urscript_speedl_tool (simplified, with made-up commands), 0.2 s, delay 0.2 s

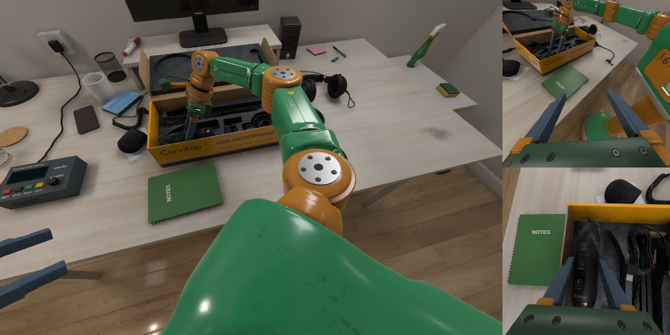R -200 435 391, -42 88 -20, -24 10 97, 47. L -286 280 35, 59 55 59, 80 -29 -53, 80. Camera 517, 0 85 53, 100 0 0

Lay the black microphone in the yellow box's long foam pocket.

right: speedl(in_tool([-0.007, -0.002, 0.014, -0.02, -0.05, -0.01]), a=5)
right: rq_move(72)
left: speedl(in_tool([0.000, 0.002, 0.001, 0.00, 0.00, 0.00]), a=5)
left: rq_move(0)
